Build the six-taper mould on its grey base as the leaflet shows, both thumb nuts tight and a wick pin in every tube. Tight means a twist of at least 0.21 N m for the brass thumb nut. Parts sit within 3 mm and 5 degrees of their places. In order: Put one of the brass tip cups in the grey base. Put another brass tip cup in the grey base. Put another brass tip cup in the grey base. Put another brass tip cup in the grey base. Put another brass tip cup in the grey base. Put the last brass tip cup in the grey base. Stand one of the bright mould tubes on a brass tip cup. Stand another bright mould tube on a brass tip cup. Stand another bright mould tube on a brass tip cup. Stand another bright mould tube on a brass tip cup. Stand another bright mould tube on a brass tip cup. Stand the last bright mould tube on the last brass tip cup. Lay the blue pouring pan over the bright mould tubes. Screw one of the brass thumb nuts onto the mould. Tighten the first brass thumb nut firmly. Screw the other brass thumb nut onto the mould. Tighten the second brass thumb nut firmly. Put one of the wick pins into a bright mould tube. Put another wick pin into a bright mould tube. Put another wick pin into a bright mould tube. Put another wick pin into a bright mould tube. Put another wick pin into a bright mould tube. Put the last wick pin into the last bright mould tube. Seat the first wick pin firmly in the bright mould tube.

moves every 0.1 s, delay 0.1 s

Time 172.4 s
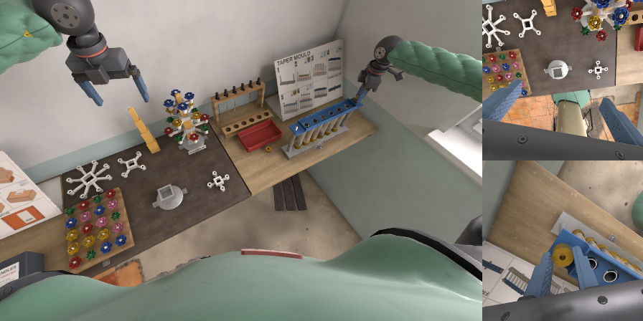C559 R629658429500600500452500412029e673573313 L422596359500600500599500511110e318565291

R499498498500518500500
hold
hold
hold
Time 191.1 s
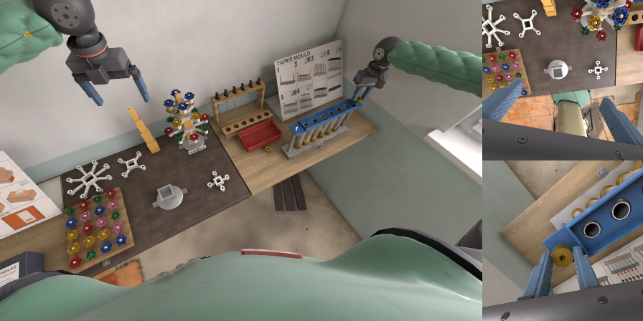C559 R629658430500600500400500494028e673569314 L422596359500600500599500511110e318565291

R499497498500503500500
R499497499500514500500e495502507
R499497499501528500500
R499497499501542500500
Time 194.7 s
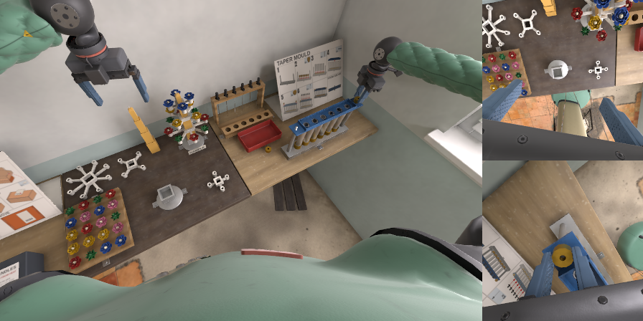C559 R629659429500600500506500400027e673574312 L422596359500600500599500511110e318565290

R498497498500514501500
R498497498500514501500
R498497498500513500500
R499498498500499500500
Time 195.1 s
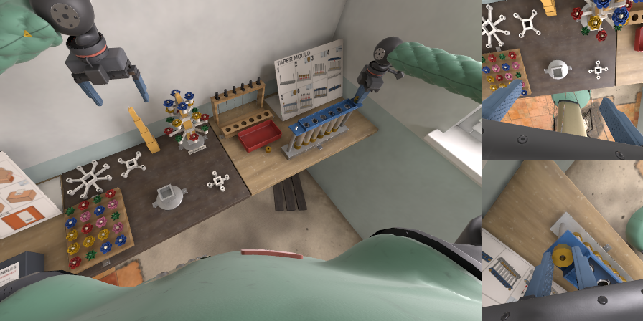C559 R629659429500600500485500401027e673574312 L422596359500600500599500511110e318565290

hold
hold
hold
hold
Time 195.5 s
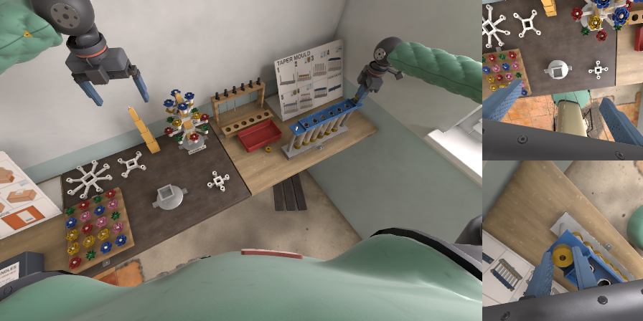C559 R629659429500600500489500401027e673574312 L422596359500600500599500511110e318565291

R499496498500503500500
R499495498500508500500
R499495498500507500500
hold
hold
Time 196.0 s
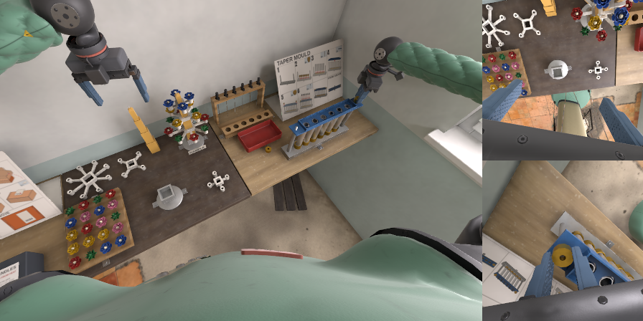C559 R629659429500600500482500402027e673574312 L422596359500600500599500511110e318565290

R499497498500500500500 L498497498
hold
L499498498
hold
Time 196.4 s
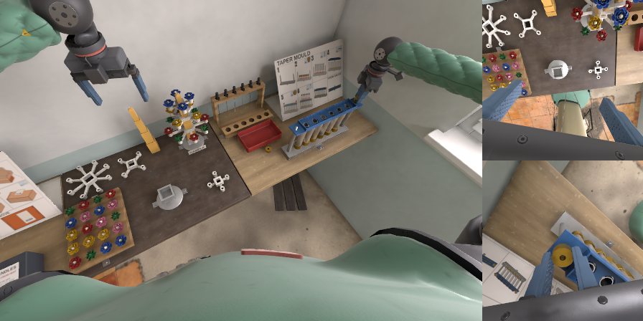C559 R629659429500600500482500402027e673574312 L422596359500600500599500511110e318564290

R499498499 L499496499
L499496499
hold
hold
R499498498500500500516
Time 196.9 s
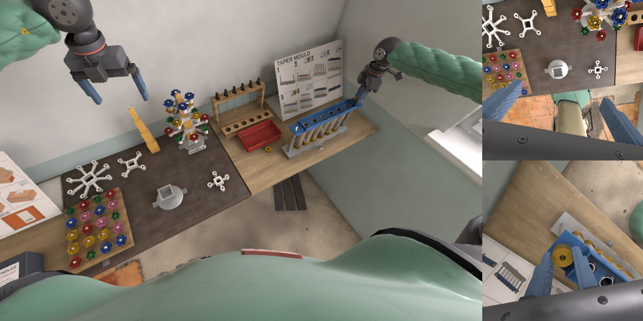C559 R629659430500600500483500402027e673574313 L422595359500600500599500511110e318564291

hold
hold
hold
hold
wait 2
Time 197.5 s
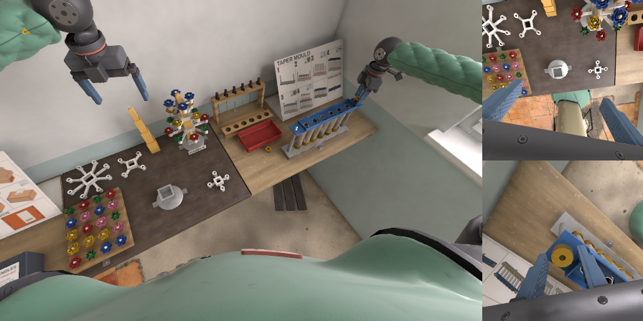C559 R629659429500600500483500402043e673574312 L422595359500600500599500511110e318564291

hold
R499495499
R499487499
R496479499500496500500
R485475500500488500500
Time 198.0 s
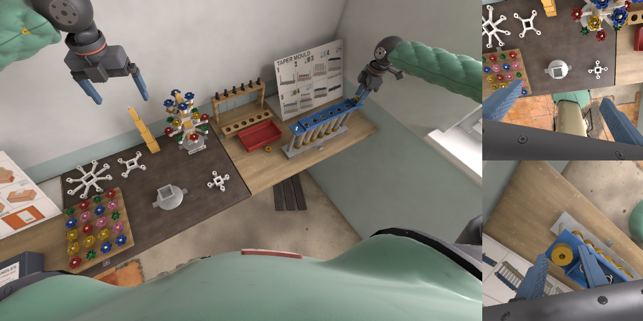C559 R629656429499600500483500401043e673573312 L422595359500600500599500511110e318564291

R471477501500479499500
R456486502500472499500
R445498501500468500500e480509527
R442507500500468500500e477511529
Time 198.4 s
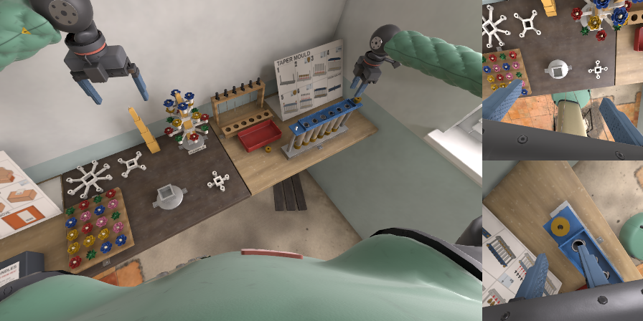C559 R613649431500600500521500402043e670574318 L422595360500600500599500511110e318564291

R441512499500467500500e475513530
R445516497500467500500e474515528
R445518495500467500500e473516527
R445519493500467500500e472517527
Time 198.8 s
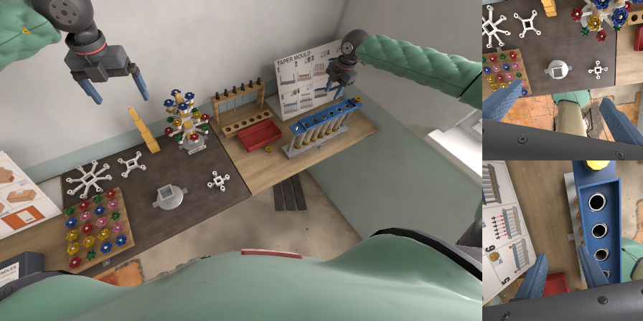C559 R592655430500600500560500420043e662578327 L422595359500600500599500511110e319564291

R446521491500467500500e471517526
R447523489500467500500e472517524
R450524486500467500500e472517522
R451526482500466500500e473517520
